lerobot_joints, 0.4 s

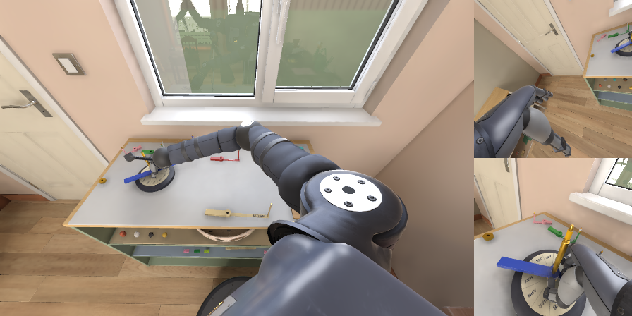R joints 72 28 -94 76 34 -49 106, 699 -108 41, 20 38 -90, 90 -43 2, 11, tips 18 28 107, 18 64 108, 6 45 63, -10 42 56, -22 42 51. L joints 29 89 8 120 89 -90 30, 414 401 372, 0 0 -100, -100 0 0, 96, tips 15 12 123, 21 -106 124, 4 -106 125, -13 -107 122, -28 -104 102. Torso joints 692. Base. Head -45 46. Camera 107 -57 605, 49 -49 -72, -71 -71 0
{"right_j1.pos": 72.2, "right_j2.pos": 28.5, "right_j3.pos": -94.5, "right_j4.pos": 76.3, "right_j5.pos": 34.1, "right_j6.pos": -48.7, "right_j7.pos": 106.5, "right_grip.pos": 12, "right_thumb_x.pos": 17.5, "right_thumb_y.pos": 28.2, "right_thumb_z.pos": 106.6, "right_index_x.pos": 17.6, "right_index_y.pos": 64.1, "right_index_z.pos": 107.8, "right_middle_x.pos": 6.3, "right_middle_y.pos": 44.8, "right_middle_z.pos": 63.1, "right_ring_x.pos": -10.4, "right_ring_y.pos": 42.3, "right_ring_z.pos": 56.0, "right_little_x.pos": -21.9, "right_little_y.pos": 41.9, "right_little_z.pos": 51.1, "left_j1.pos": 29.2, "left_j2.pos": 88.8, "left_j3.pos": 7.6, "left_j4.pos": 120.5, "left_j5.pos": 88.9, "left_j6.pos": -90.5, "left_j7.pos": 30.4, "left_grip.pos": 100, "left_thumb_x.pos": 15.0, "left_thumb_y.pos": 12.0, "left_thumb_z.pos": 123.1, "left_index_x.pos": 21.1, "left_index_y.pos": -105.6, "left_index_z.pos": 124.2, "left_middle_x.pos": 4.0, "left_middle_y.pos": -106.2, "left_middle_z.pos": 125.3, "left_ring_x.pos": -12.5, "left_ring_y.pos": -106.9, "left_ring_z.pos": 121.5, "left_little_x.pos": -28.2, "left_little_y.pos": -104.4, "left_little_z.pos": 102.2, "t1.pos": 692.2, "forward.pos": 0.0, "left.pos": 0.0, "turn_left.pos": 0.0, "pan.pos": -45.0, "tilt.pos": 45.9}

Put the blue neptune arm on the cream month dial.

{"right_j1.pos": 72.0, "right_j2.pos": 28.2, "right_j3.pos": -94.9, "right_j4.pos": 75.7, "right_j5.pos": 33.8, "right_j6.pos": -48.2, "right_j7.pos": 106.8, "right_grip.pos": 15, "right_thumb_x.pos": 17.5, "right_thumb_y.pos": 25.1, "right_thumb_z.pos": 106.7, "right_index_x.pos": 17.5, "right_index_y.pos": 67.1, "right_index_z.pos": 107.9, "right_middle_x.pos": 6.3, "right_middle_y.pos": 44.3, "right_middle_z.pos": 63.5, "right_ring_x.pos": -10.4, "right_ring_y.pos": 42.4, "right_ring_z.pos": 56.0, "right_little_x.pos": -21.3, "right_little_y.pos": 41.6, "right_little_z.pos": 51.3, "left_j1.pos": 29.2, "left_j2.pos": 88.8, "left_j3.pos": 7.6, "left_j4.pos": 120.5, "left_j5.pos": 88.9, "left_j6.pos": -90.4, "left_j7.pos": 30.4, "left_grip.pos": 100, "left_thumb_x.pos": 15.0, "left_thumb_y.pos": 12.0, "left_thumb_z.pos": 123.1, "left_index_x.pos": 21.1, "left_index_y.pos": -105.6, "left_index_z.pos": 124.2, "left_middle_x.pos": 4.0, "left_middle_y.pos": -106.2, "left_middle_z.pos": 125.3, "left_ring_x.pos": -12.5, "left_ring_y.pos": -106.9, "left_ring_z.pos": 121.5, "left_little_x.pos": -28.2, "left_little_y.pos": -104.4, "left_little_z.pos": 102.2, "t1.pos": 692.4, "forward.pos": 0.0, "left.pos": 0.0, "turn_left.pos": 0.0, "pan.pos": -45.0, "tilt.pos": 45.9}
